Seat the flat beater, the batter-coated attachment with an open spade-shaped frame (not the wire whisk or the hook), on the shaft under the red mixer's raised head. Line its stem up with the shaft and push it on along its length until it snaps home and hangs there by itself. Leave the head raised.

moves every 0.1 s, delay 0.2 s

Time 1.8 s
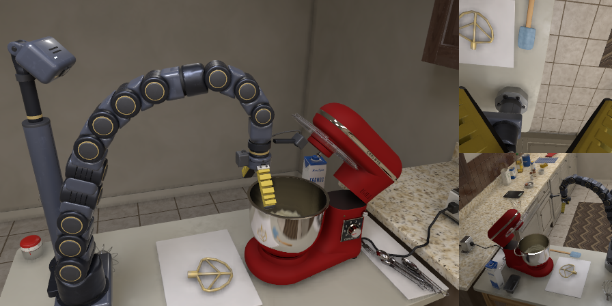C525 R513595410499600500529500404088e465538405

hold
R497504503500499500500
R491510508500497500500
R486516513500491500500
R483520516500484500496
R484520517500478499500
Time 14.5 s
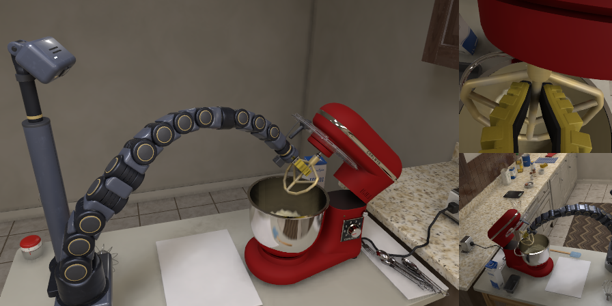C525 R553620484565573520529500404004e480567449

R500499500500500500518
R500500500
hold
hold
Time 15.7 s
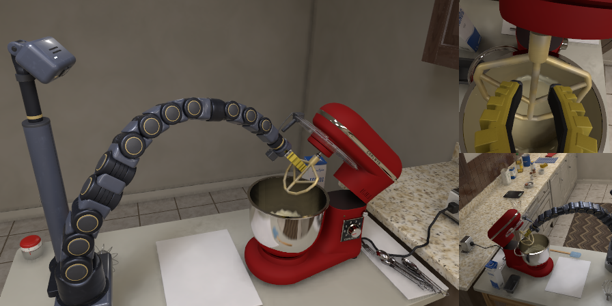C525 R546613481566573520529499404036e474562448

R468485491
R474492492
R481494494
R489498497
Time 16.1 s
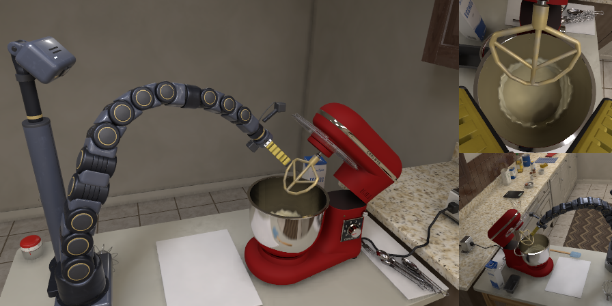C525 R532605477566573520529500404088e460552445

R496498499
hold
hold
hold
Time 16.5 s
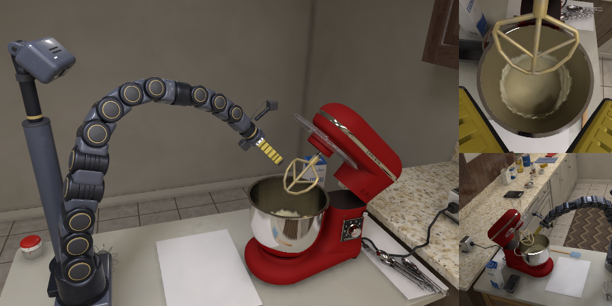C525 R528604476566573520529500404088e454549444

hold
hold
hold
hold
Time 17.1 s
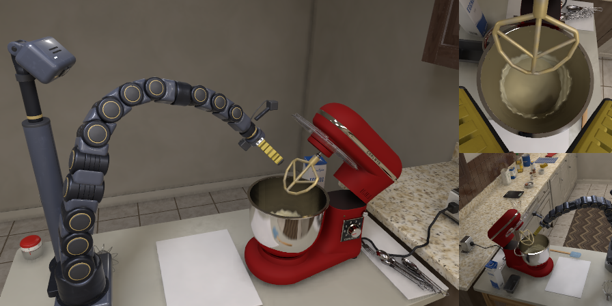C525 R528604476566573520529500404088e454549444

done
